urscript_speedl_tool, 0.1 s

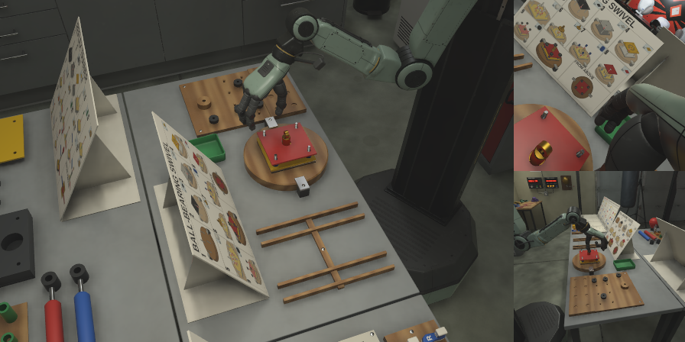R 7 951 1038, 1 100 -2, -85 -1 -53, 72, tips 20 13 148, 31 105 150, 8 104 150, -13 48 79. Base. Camera 1071, -1 75 66, 100 2 0

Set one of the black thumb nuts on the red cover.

speedl(in_tool([-0.144, 0.054, 0.002, 0.03, -0.08, -0.45]), a=5)
rq_move(137)
set_thumb([0.000, 0.022, 0.000])
set_index([0.001, -0.042, 0.001])
set_middle([0.000, -0.034, 0.000])
set_ring([0.000, 0.000, 0.000])
set_base([0.000, 0.000, 0.00])
